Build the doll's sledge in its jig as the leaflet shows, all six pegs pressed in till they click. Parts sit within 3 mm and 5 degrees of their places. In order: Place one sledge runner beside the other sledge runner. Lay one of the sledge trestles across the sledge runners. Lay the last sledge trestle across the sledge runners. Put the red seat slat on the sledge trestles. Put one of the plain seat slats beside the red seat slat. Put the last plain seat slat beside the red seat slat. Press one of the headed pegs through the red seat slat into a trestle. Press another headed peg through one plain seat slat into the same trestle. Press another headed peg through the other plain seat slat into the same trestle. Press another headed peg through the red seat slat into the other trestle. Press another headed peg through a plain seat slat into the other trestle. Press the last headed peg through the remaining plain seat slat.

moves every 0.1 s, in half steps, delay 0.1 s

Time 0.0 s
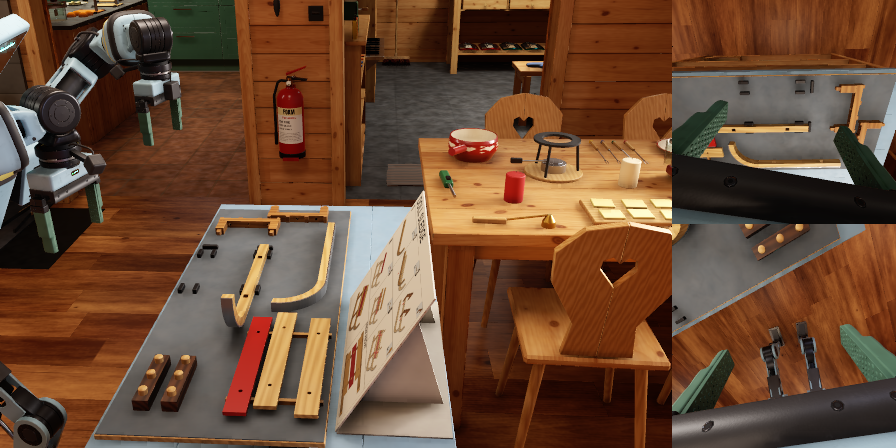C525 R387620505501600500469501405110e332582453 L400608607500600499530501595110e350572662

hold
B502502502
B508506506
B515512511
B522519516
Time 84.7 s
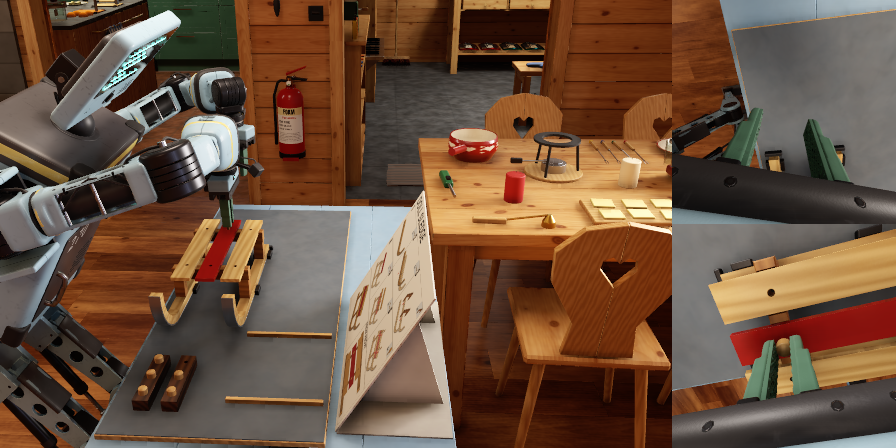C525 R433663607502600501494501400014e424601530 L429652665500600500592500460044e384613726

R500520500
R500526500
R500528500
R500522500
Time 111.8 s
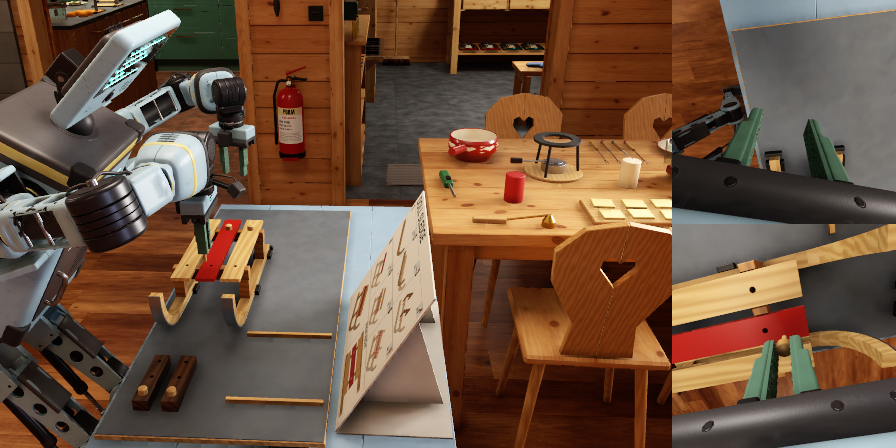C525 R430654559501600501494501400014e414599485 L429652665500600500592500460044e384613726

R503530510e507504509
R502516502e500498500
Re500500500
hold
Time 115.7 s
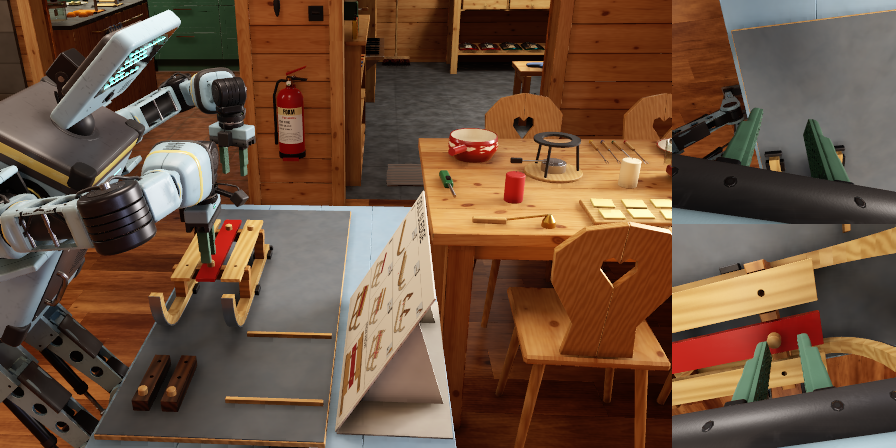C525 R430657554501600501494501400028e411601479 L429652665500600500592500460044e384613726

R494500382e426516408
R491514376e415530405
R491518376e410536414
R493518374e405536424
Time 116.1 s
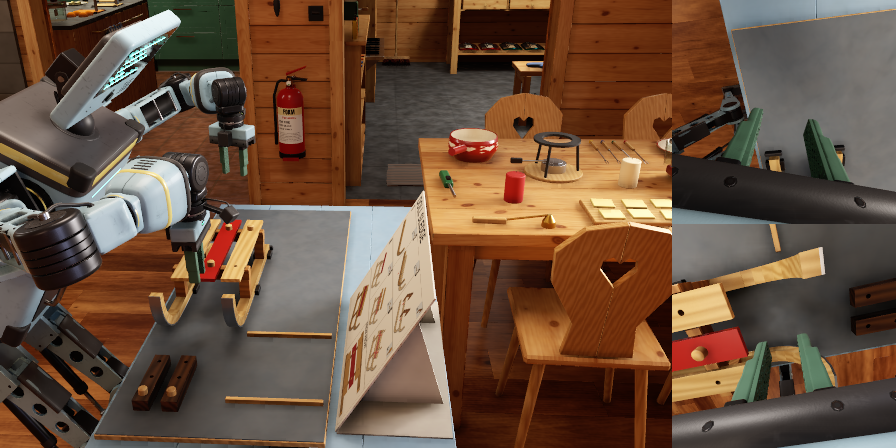C525 R429659528502600501494501400028e393607459 L429652665500600500592500460044e384613726

R493518374e404536436
R493516376e405532448
R493518376
R494520382
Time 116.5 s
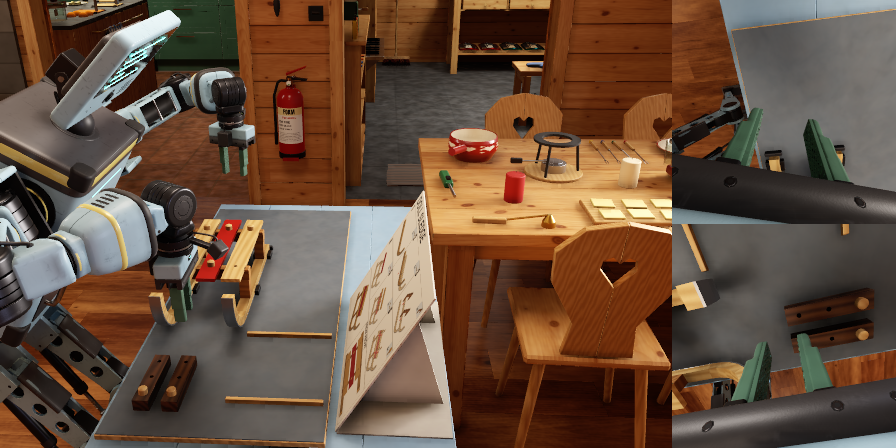C525 R428663500501600501494501400028e372615446 L429652665500600500592500460044e384613726

R494522390
R496534412
R497548438
R499552466
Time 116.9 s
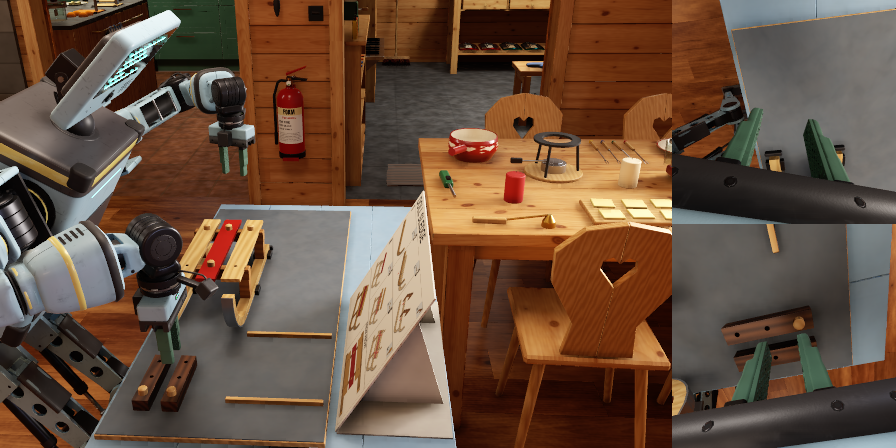C525 R427670481501600501494501400028e360621443 L429652665500600500592500460044e384613726

R499548486500500500500
R500532496
hold
hold
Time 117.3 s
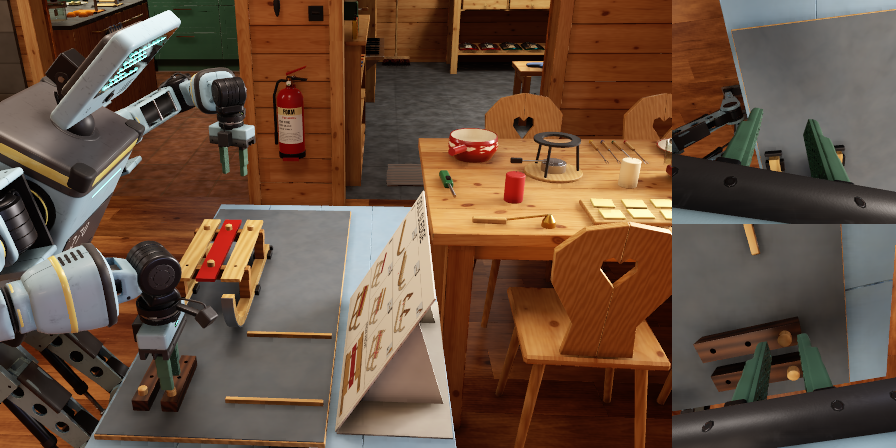C525 R426677479501600501494501400028e358622442 L429652665500600500592500460044e384613726

hold
R500512500
R500526500500500502500
R498528500
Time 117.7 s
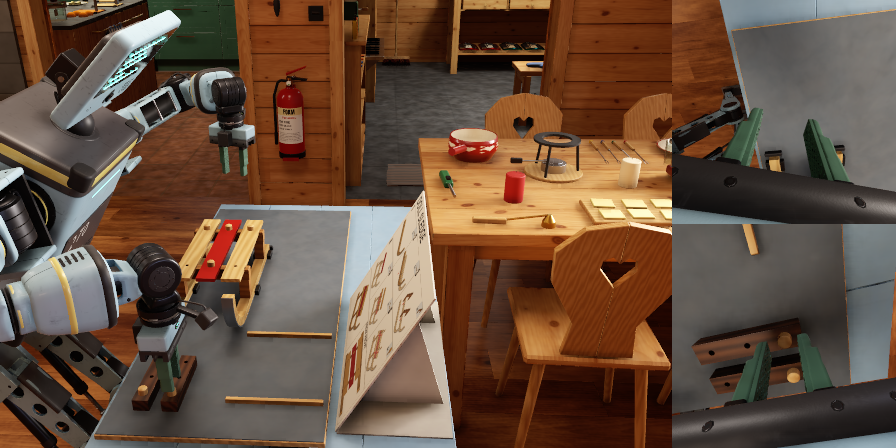C525 R426680479500600501494501400028e358623442 L429652665500600500592500460044e384613726

R498520500
R498510500
R500504500
hold
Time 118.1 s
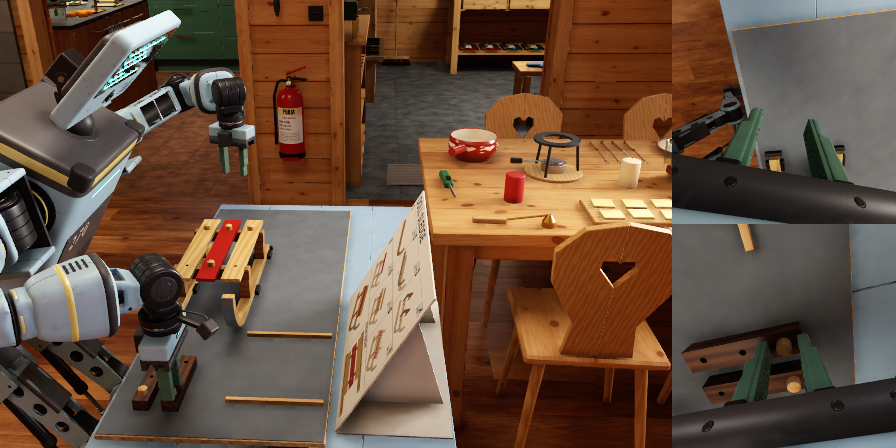C525 R426683479500600500494500400028e358623442 L429652665500600500592500460044e384613726

hold
R500500502500500500472
hold
hold
hold
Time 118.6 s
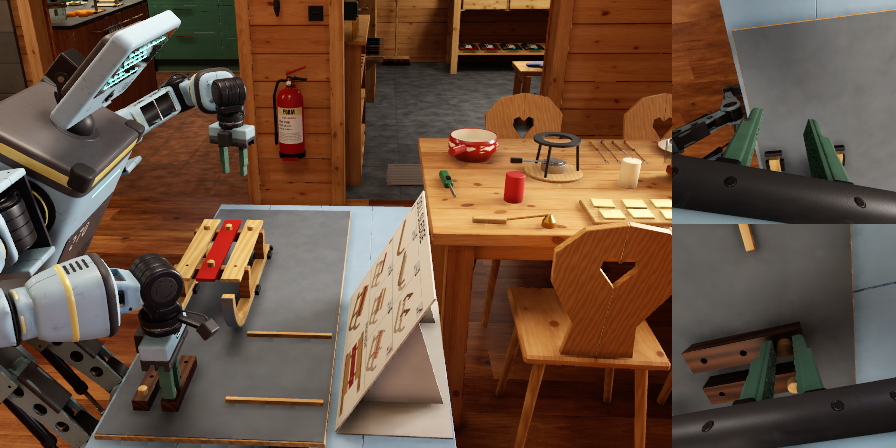C525 R426683479500600500494500400014e359623442 L429652665500600500592500460044e384613726

R500496500
R502474500
R503452506
R507442534
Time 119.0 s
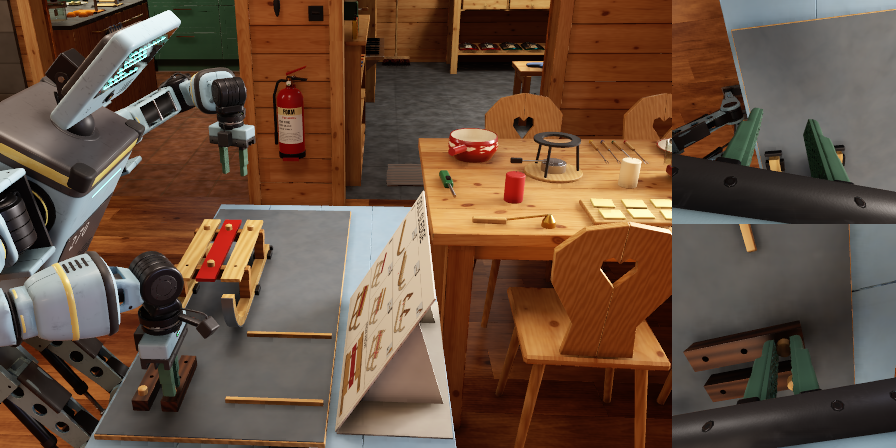C525 R426679479500600501494501400014e359622442 L429652665500600500592500460044e384613726

R516442569e553470511 Le500502500
R523452596e576462521
R526464614
R527472620
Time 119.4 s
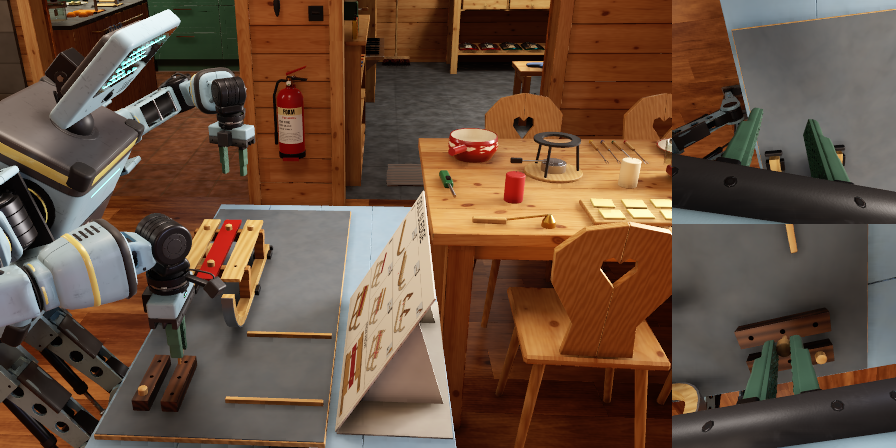C525 R430668495500600500494500400014e374615447 L429652665500600500592500460044e384614726

R526472618
R527472620e598466560
R527472618e592462568
R527472618e587462577
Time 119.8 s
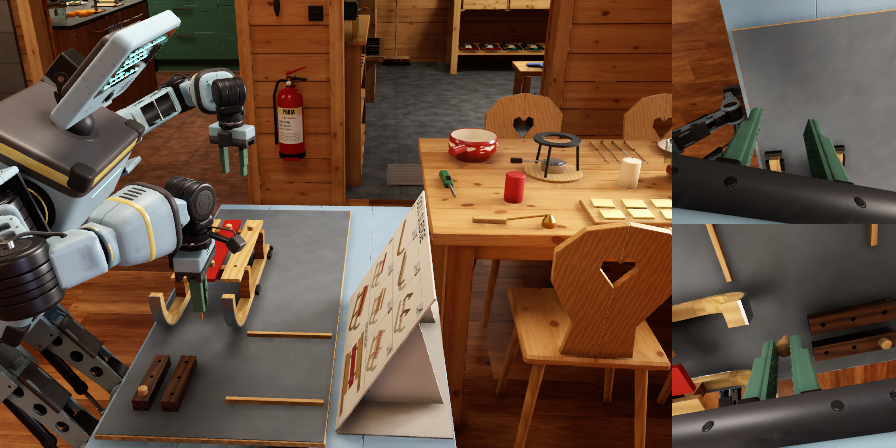C525 R435661522500600500494500400014e395608460 L429652665500600500592500460044e384614726

R527472618
R526474612
R523476604
R520484591500500498500e547478574
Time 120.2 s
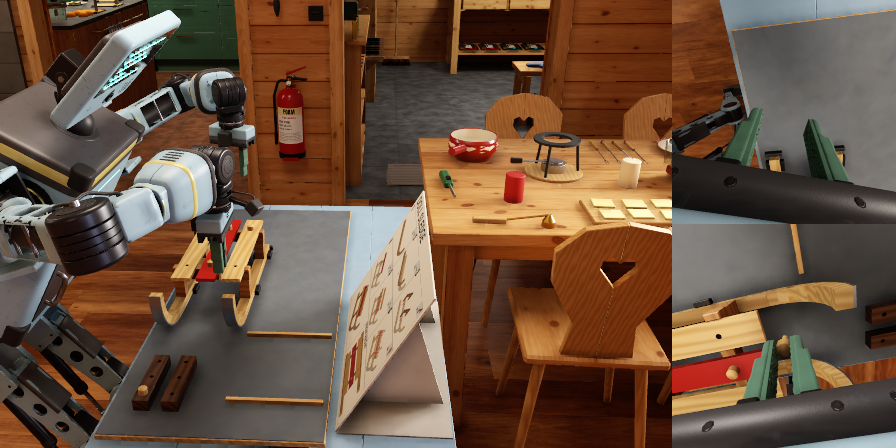C525 R441655547500600500494500400014e411602479 L429652665500600500592500460044e384614726

R517494575
R510512547
R506530524
R503524508502500500500
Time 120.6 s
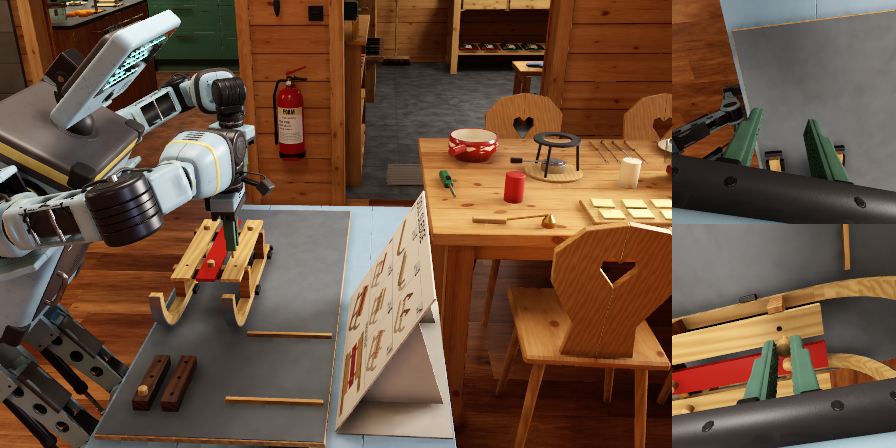C525 R444656561501600500494500400014e417602489 L429652665500600500592500460044e384614726

hold
hold
R500500500
hold
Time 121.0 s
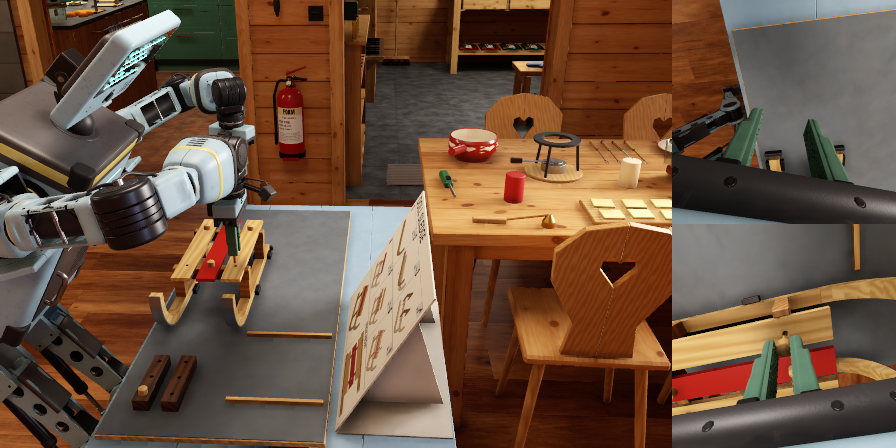C525 R444658561501600501494501400014e417602489 L429652665500600500592500460044e384614726

R500504498
R500508496
R500512496
R500512498
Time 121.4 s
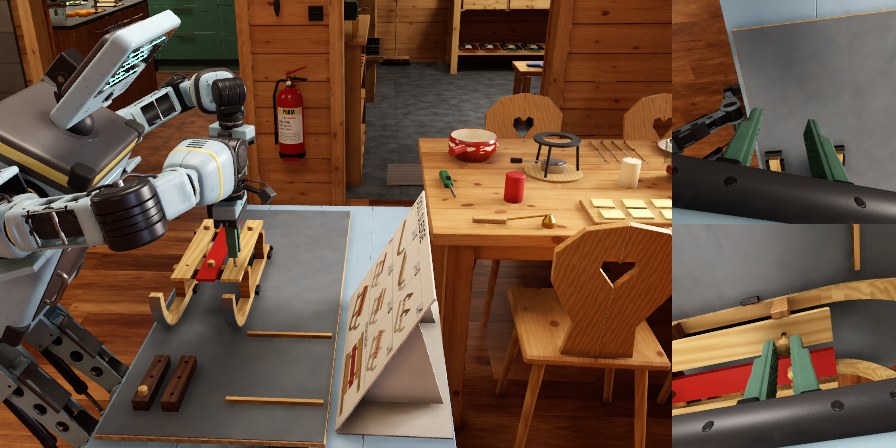C525 R444659561501600501494501400014e417603488 L429652665500600500592500460044e384614726

R500512500
R500514502
R500500500
hold
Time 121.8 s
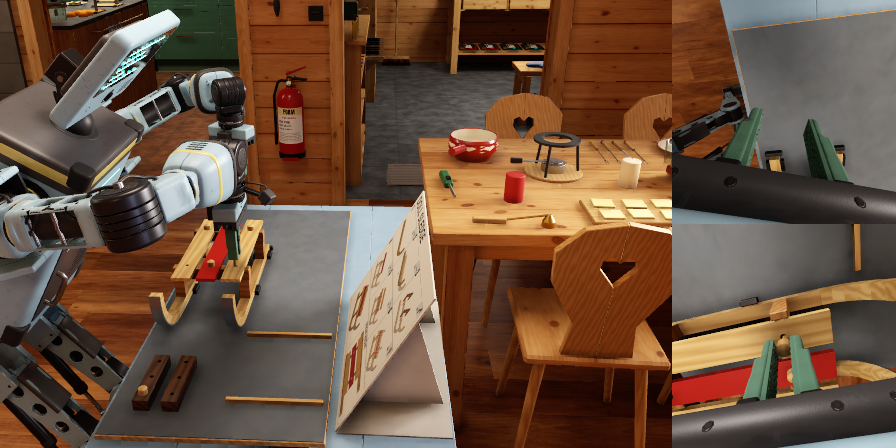C525 R444660561501600501494501400014e417603488 L429652665500600500592500460044e384614726

hold
hold
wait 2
R500496502
R500492502
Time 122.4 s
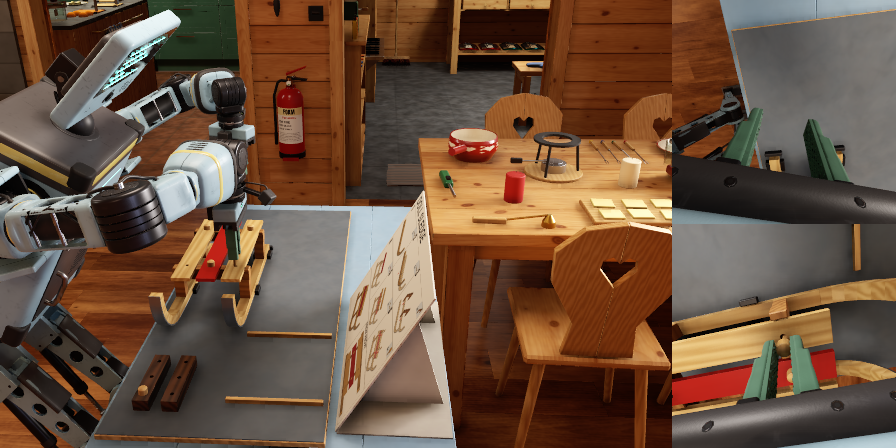C525 R444660561501600501494501400014e417603488 L429652665500600500592500460044e384614726

hold
hold
hold
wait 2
R500504500
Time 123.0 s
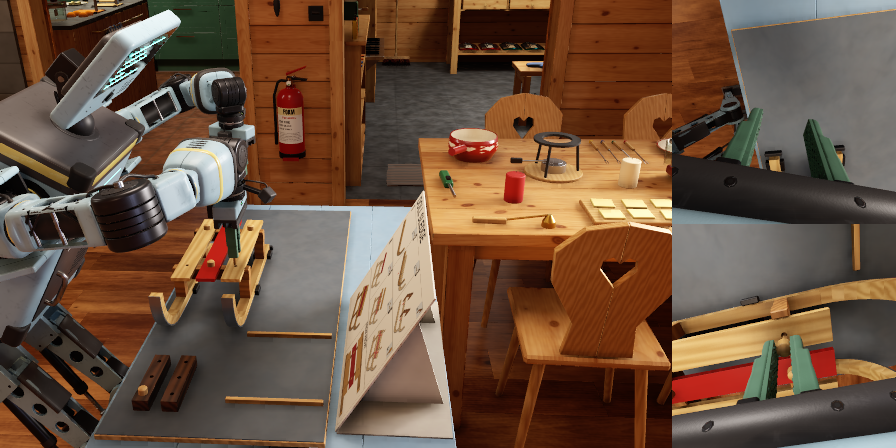C525 R444659561501600501494501400014e417603488 L429652665500600500592500460044e384614726

R500508498
R500510498
R500512500
R500514500
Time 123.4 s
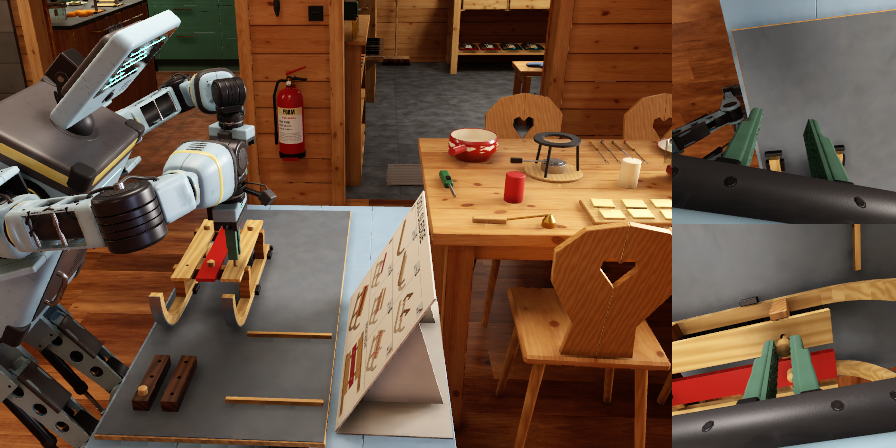C525 R444660561501600501494501400014e417604488 L429652665500600500592500460044e384614726

R500500500
hold
hold
hold
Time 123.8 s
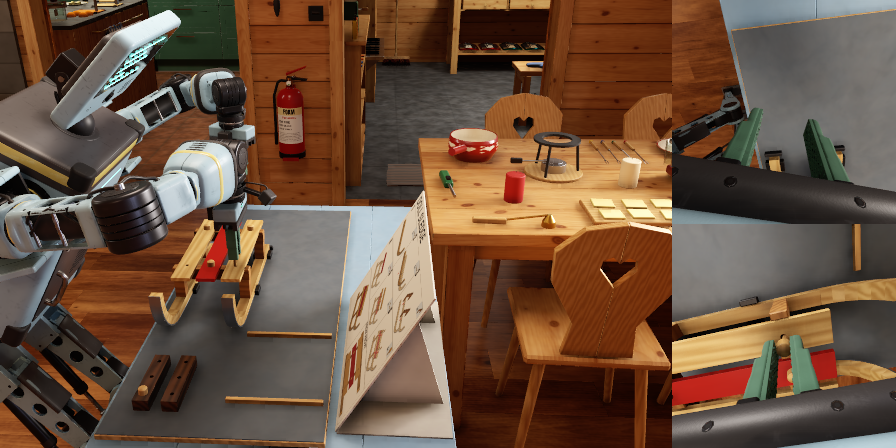C525 R444660561501600501494501400014e417604488 L429652665500600500592500460044e384614726

hold
hold
R500496500
R500492500
hold
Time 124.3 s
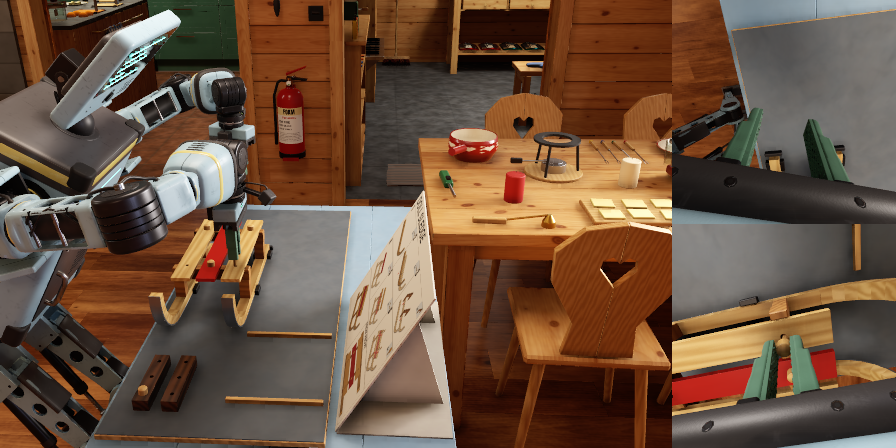C525 R444659561501600501494501400014e417604488 L429652665500600500592500460044e384614726

hold
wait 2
R500500502
R500502502
R500508500
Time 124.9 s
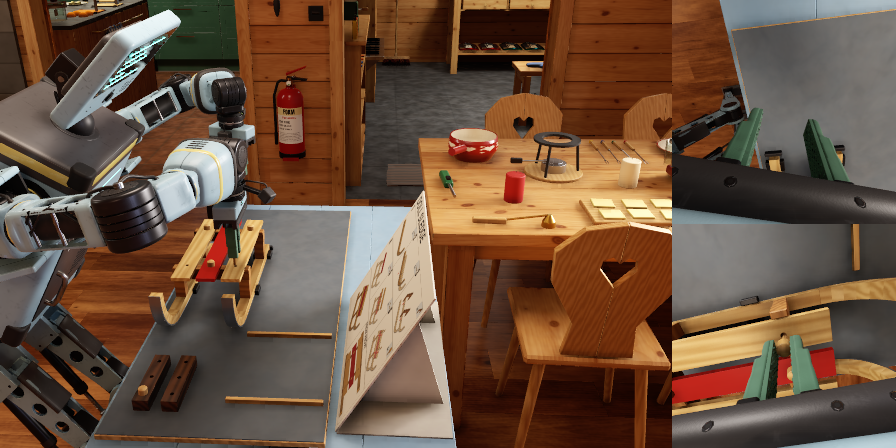C525 R444659561501600501494501400014e417603488 L429652665500600500592500460044e384614726

R500512500
R500512500
R500510500
R500510500
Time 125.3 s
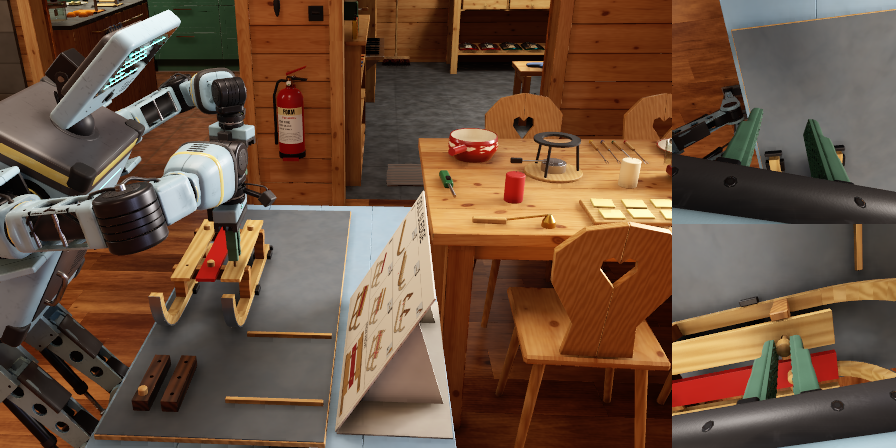C525 R444661561501600501494501400014e417605488 L429652665500600500592500460044e384614726

R500510500
hold
hold
hold
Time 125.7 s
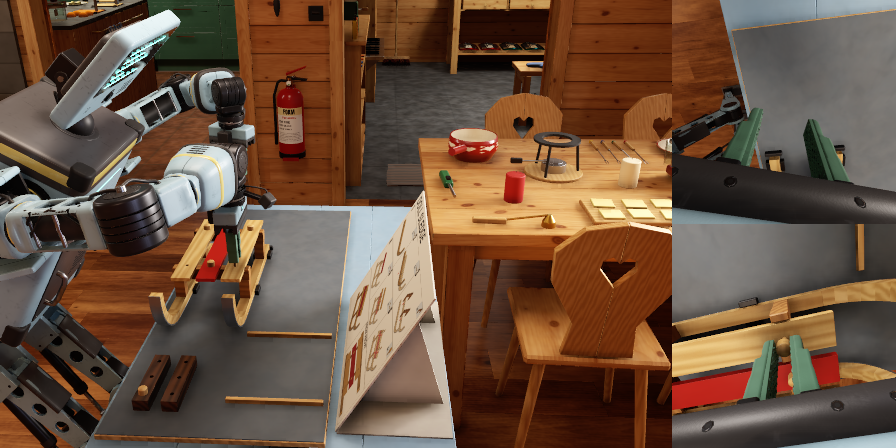C525 R444662561501600501494501400014e417605488 L429652665500600500592500460044e384614726

R498504500
R498510500
R500518500
R500524500
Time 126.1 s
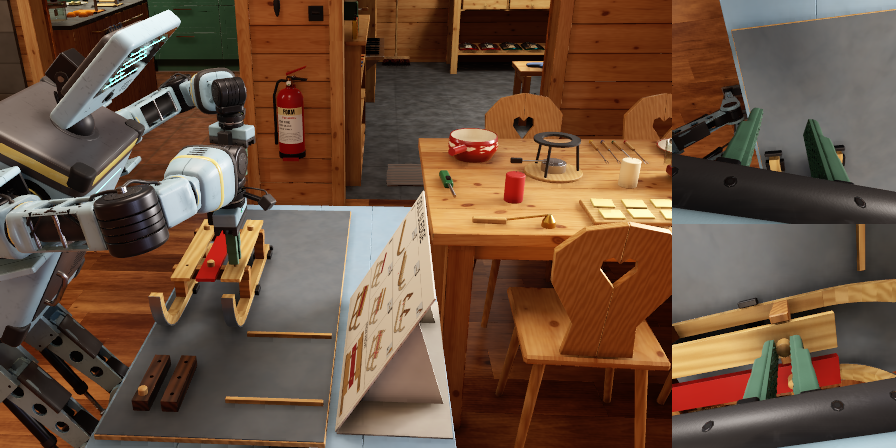C525 R444663561501600501494501400014e417606488 L429652665500600500592500460044e384614726

R500526500
R500526500
R498518500
hold
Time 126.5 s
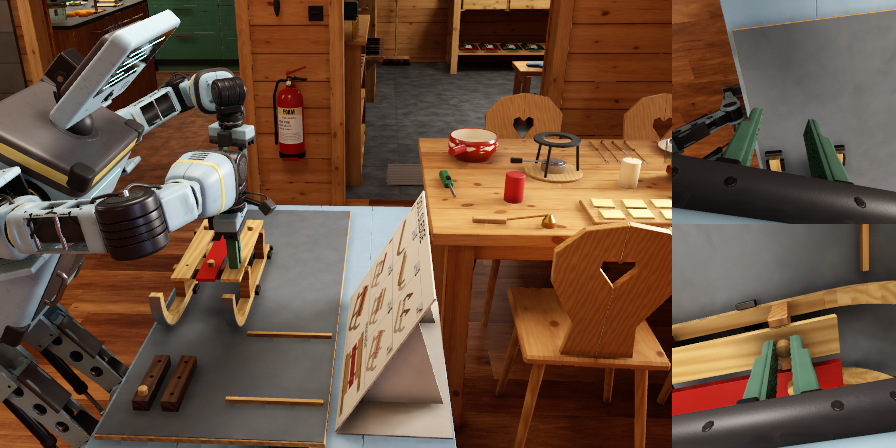C525 R444666561501600501494501400014e418607488 L429652665500600500592500460044e384614726

hold
hold
R502500500500500500500
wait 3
R500500500500500500514
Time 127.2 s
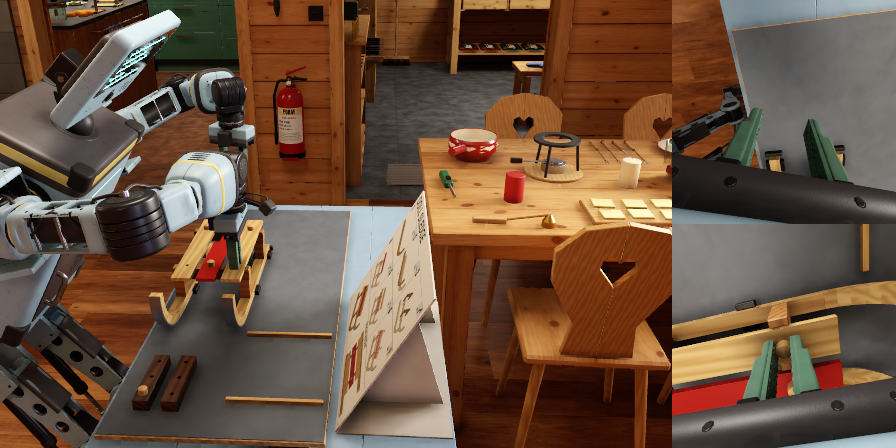C525 R444666561501600501494501400014e418607488 L429652665500600500592500460044e384614726

hold
hold
hold
R500494500
R498480500
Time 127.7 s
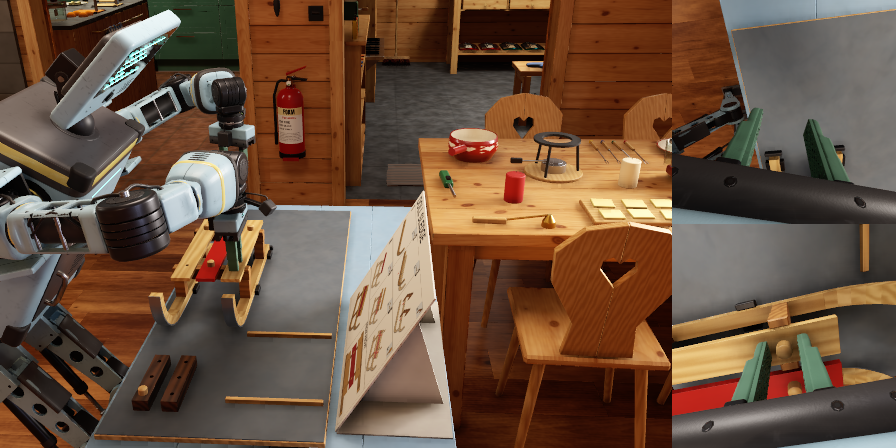C525 R444666561501600501494501400028e418607488 L429652665500600500592500460044e384614726

R495460492
R487440471
R477440442
R468468414e447490426
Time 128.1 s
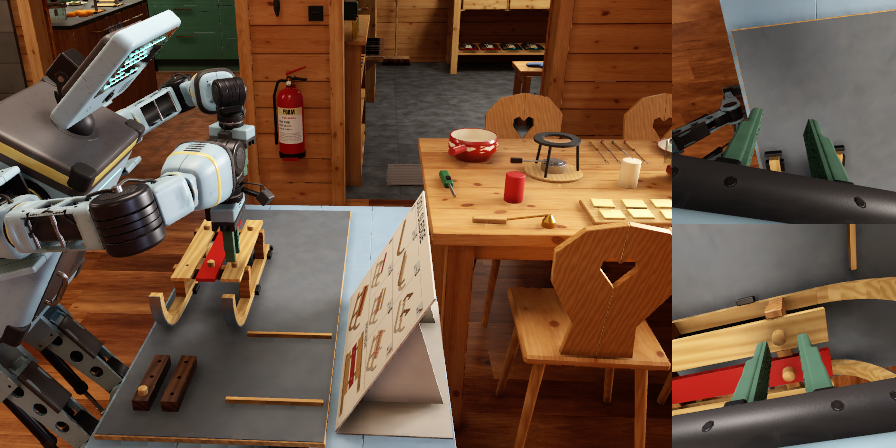C525 R442656557502600501494501400028e413603482 L429652665500600500592500460044e384614726

R461500397e434508411
R458518391e426522410
R460528393e420530415
R460530393e413532421
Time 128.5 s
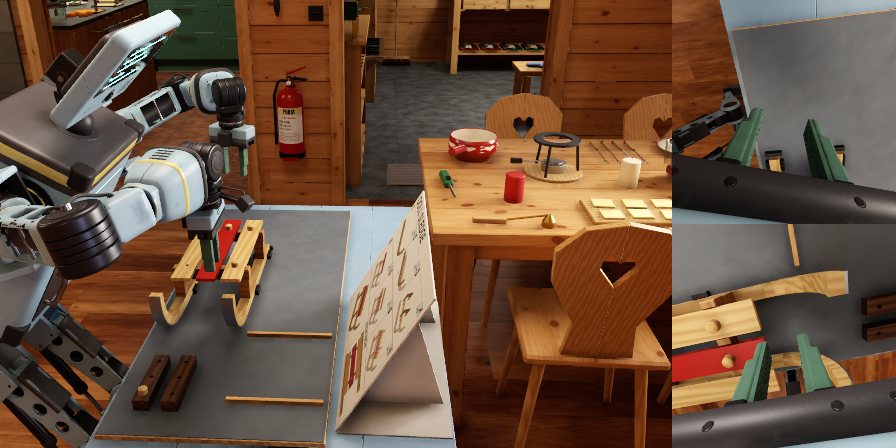C525 R434656534502600501494501400028e397606462 L429652665500600500592500460044e384614726

R458528393
R458528393
R461528395
R461528395
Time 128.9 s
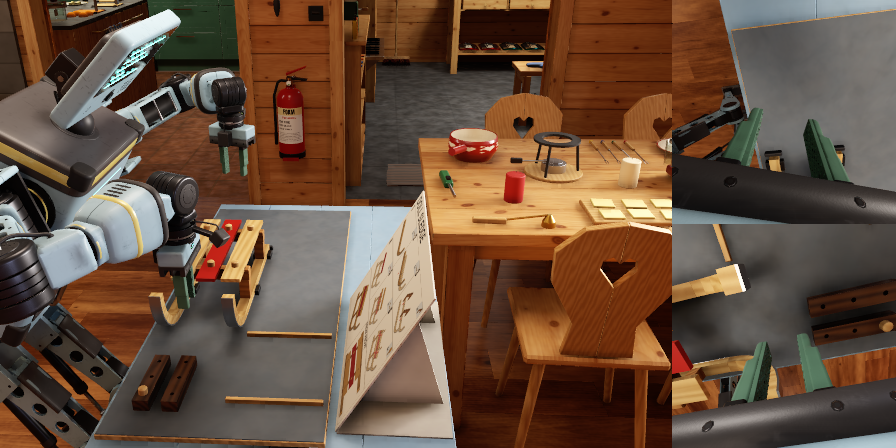C525 R425662511501600501494501400028e376615448 L429652665500600500592500460044e384614726

R461528397
R463526405
R468524414
R474528430
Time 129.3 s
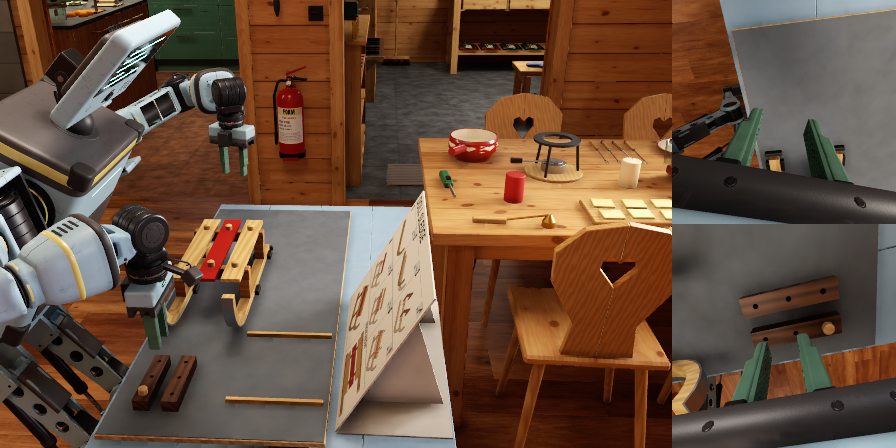C525 R417668489501600501494501400028e354622442 L429652665500600500592500460044e384614726

R481534449
R490538473
R495534488
hold
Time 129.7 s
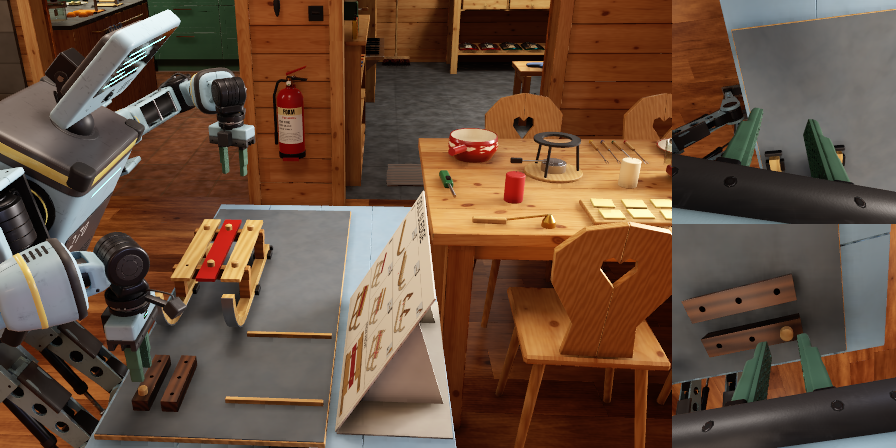C525 R414676480501600500494500400028e347624441 L429652665500600500592500460044e384614726

R500504500
hold
hold
R500514500500500502500
R500526502
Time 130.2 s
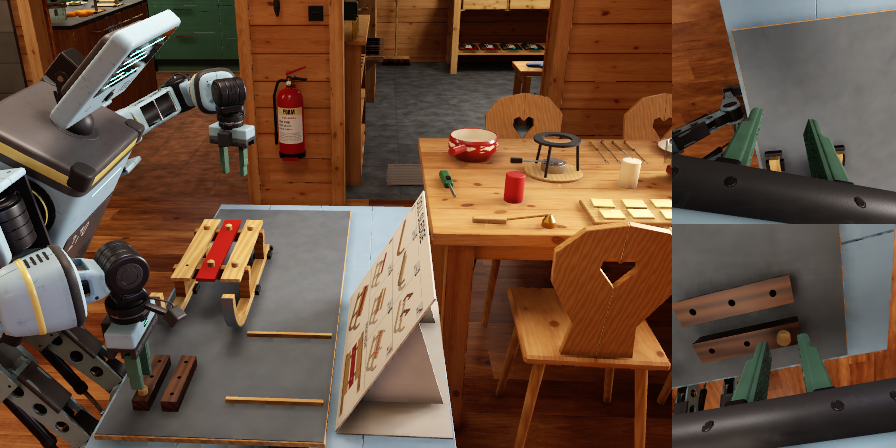C525 R414677479501600500494500400028e347624441 L429652665500600500592500460044e384614726

R500528502
R500522500500502500500
hold
hold
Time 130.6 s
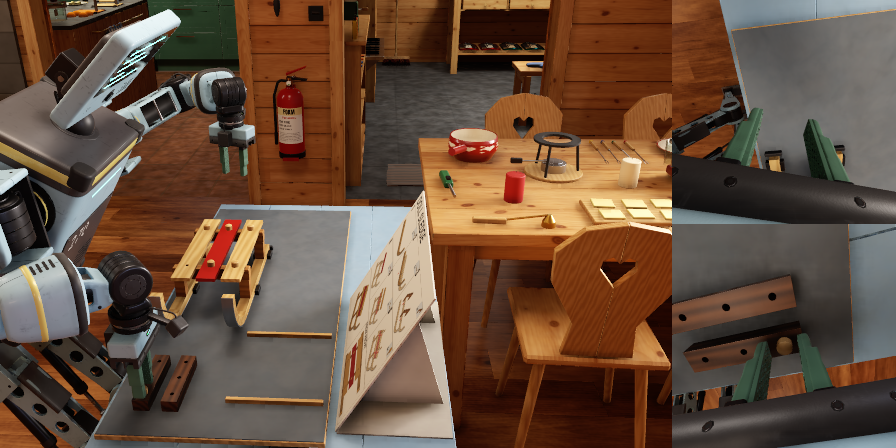C525 R414683480500600500493500400028e347624441 L429652665500600500592500460044e384614726

R500500500
hold
R500500500500500500472
hold
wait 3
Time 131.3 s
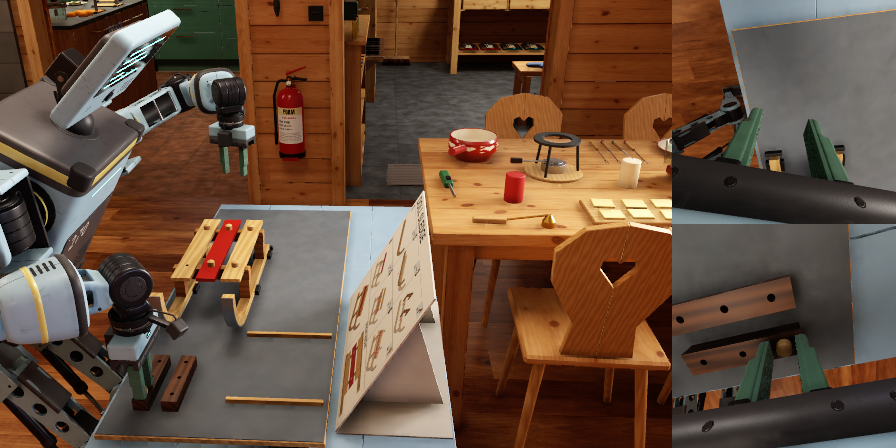C525 R414683480500600500493500400014e347624441 L429652665500600500592500460044e384614726

hold
R500496500
R500478500
R500454502
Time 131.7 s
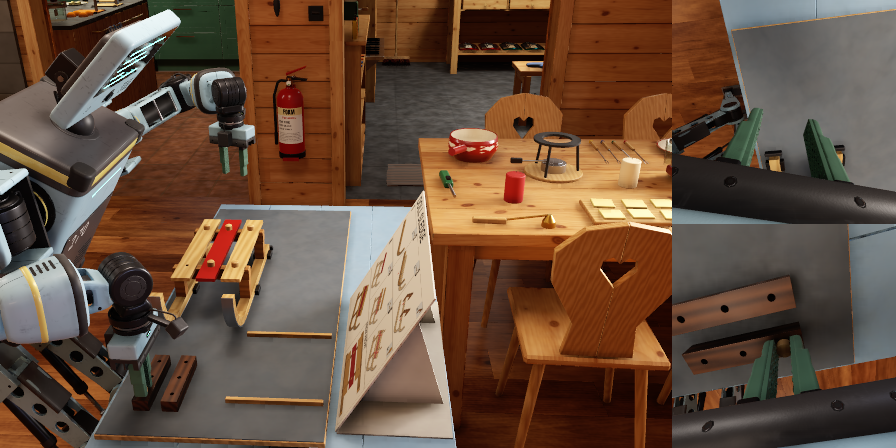C525 R414681480500600500493500400014e347624441 L429652665500600500592500460044e384614726

R501426508
R502406520
R504404546
R506412572e567466508 Le500500498
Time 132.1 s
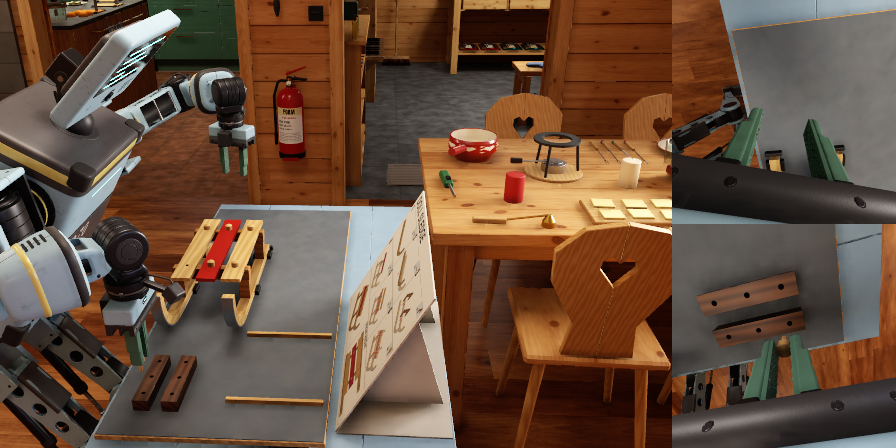C525 R414662485501600500493500400014e352621441 L429652665500600500592500460044e384614726

R506436594e580456515
R508460610
R506482616
R507494620
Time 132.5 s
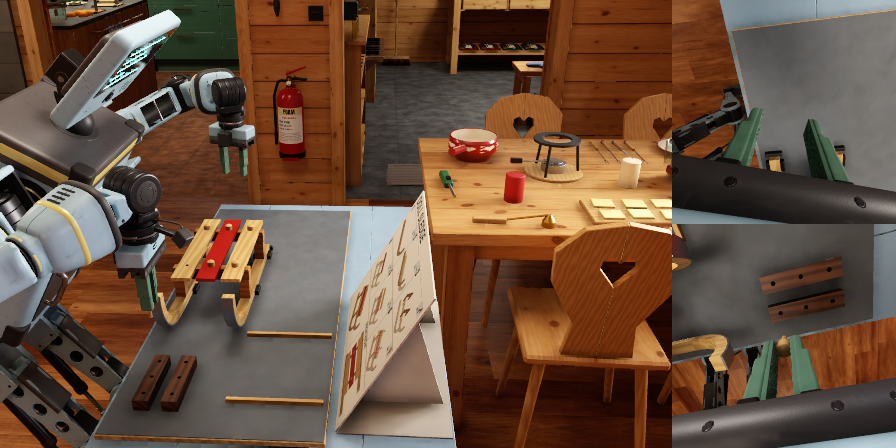C525 R415652507500600500493500400014e371612446 L429652665500600500592500460044e384614726

R507500622e605454555
R509502622
R509500622
R507502620
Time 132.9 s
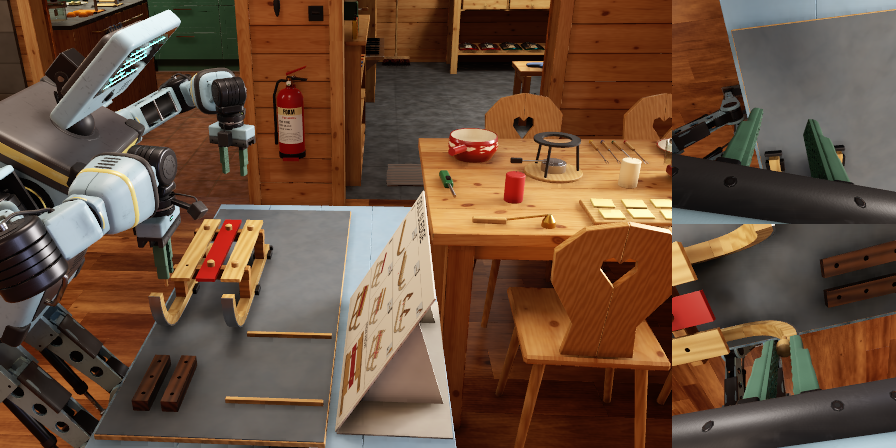C525 R417652533500600500493500400014e394603460 L429652665500600500592500460044e384614726

R506502614e584468587
R507504606e570468588
R506508590e557482579
R504516572
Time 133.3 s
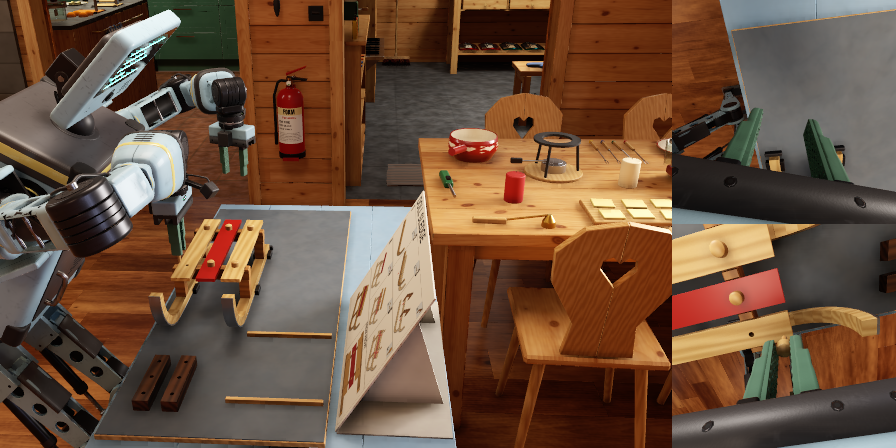C525 R417652556500600500493500400014e409597479 L429652665500600500592500460044e384614726

R504528544
R504534522
R503524508
hold
